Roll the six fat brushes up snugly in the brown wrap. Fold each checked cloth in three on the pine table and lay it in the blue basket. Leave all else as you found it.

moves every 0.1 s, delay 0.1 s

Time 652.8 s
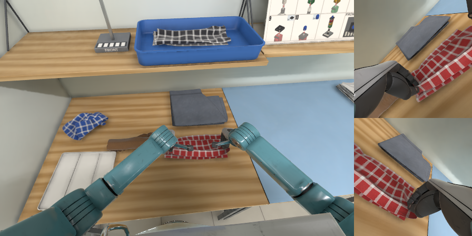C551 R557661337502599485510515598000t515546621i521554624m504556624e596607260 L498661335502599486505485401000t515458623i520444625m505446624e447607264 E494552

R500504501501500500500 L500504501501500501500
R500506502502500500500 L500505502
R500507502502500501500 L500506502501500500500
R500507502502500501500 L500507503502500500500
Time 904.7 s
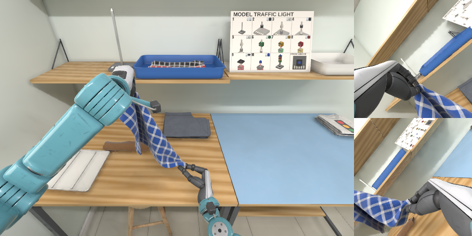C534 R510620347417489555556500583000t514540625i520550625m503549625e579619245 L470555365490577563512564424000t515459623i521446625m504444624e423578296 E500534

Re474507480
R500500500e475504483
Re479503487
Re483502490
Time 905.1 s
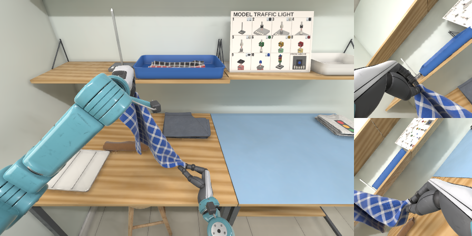C534 R511620348417489555556500583000t514540625i520550625m503549625e569621238 L470555365490577563512564424000t515459623i521446625m504444624e423578296 E500534

Re485501492
hold
Re490500495
hold
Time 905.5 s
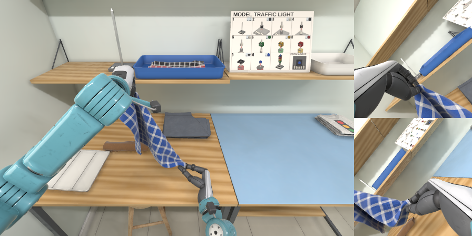C534 R511620348417489555556500583000t514540625i520550625m503549625e564621236 L470555365490577563512564424000t515459623i521446625m504444624e423578296 E500534

R500500500e492500496
R502499500499500499500 L499502500
R505498501499499497500 L498505500
R507497501498498496500 L497509500501501500500
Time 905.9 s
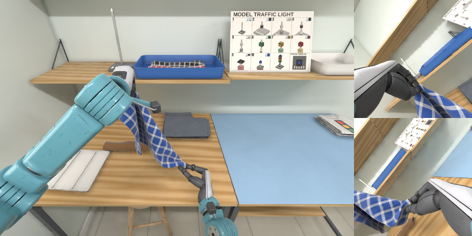C534 R511620348417491555555500583000t514540625i520550625m503549625e563621235 L470556365490577563512564424000t515459623i521446625m504444624e422578295 E500534

R510497502497498494500 L496511500
R513497501496497493500 L495514500
R514496501495497492500 L494515500499500500500
R515495502495497492500 L495516500
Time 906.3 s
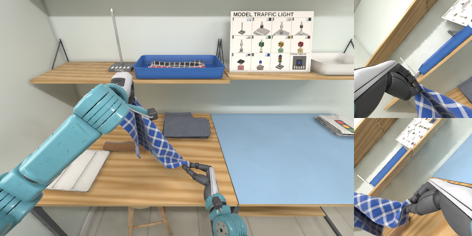C534 R516619348415501552552499585000t514540625i520550625m503549625e566622234 L468561365490576564512565425000t515459623i521446625m504444624e419582292 E500534

R513495502496497492500 L494516500499501500500
R513495503496497492500e515499506 L494516500
R511494504496497492500 L495515500499501499500
R510492504497497492500 L495515500499502499500
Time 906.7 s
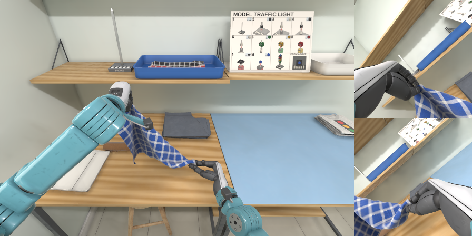C534 R522617349414516548548499588000t514540625i520550625m503549625e572621236 L465568365491577563511563424000t515459623i521446625m504444624e416586288 E500534

R509491504498497492500 L494516501498502499500
R508491504499497491500e515497511 L495515501498502499500e490503492
R506490505499498491500e518496514 L495514500498502499500
R505489505499498491500e517496514 L496512500498503498500
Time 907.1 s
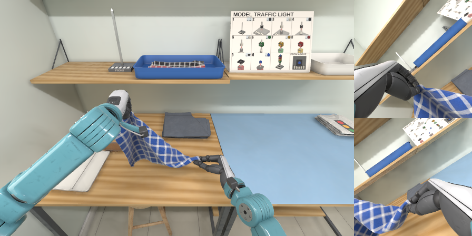C534 R525615351414527544545496589000t514540625i520550625m503548625e578620241 L463574365494579561510562422000t515459623i521446625m504444624e412588285 E500534

R506489505500497491500e513495514 L496511500498503497500
R505489505500497491500e511495514 L495510500498502496500
R505489505499497491500 L495509500498503496500
R505489505499497490500 L496509500498503496500
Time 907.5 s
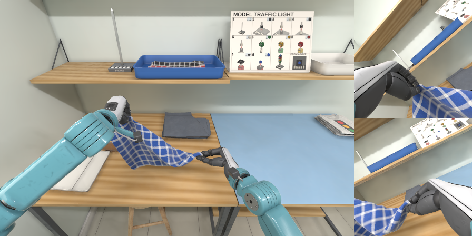C534 R528610353417540540540490591000t513540625i520550625m503548625e583618247 L461579365501581559509558419000t515459623i521446625m504444624e408589281 E500534

R505489505500498490500 L496508500498503495500
R504488505500498491500 L496508501498503495500
R503487505500498491500 L496507501498503495500
R501485505501498491500 L496508500498504495500
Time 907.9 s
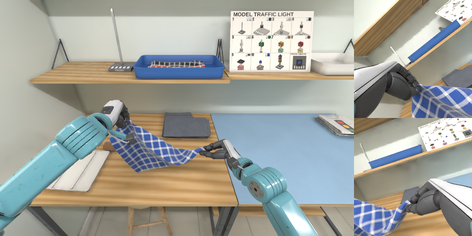C534 R530605355423551538535485592000t513540625i520550625m503548625e587615254 L460582365509582556510555417000t515459623i521446625m504444624e405590278 E500534

R500483505502498491500 L496508500498504495500
R498481505503498491500 L496507500498503495500
R497480505503498491500 L496507501498503494500
R496480505503498491500 L496508501498503494500
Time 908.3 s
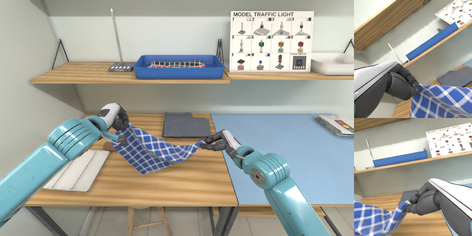C534 R529599357428559537531478593000t513540625i520550625m503548625e588612261 L459585365517583553509552415000t515459623i521446625m504444624e402590274 E500534

R496479505504498492500 L497508500498503495500
R496479505504498492500 L497508500498503495500
R496479505504499491500 L497507501498502494500
R495479505504499491500 L498508501498502494500
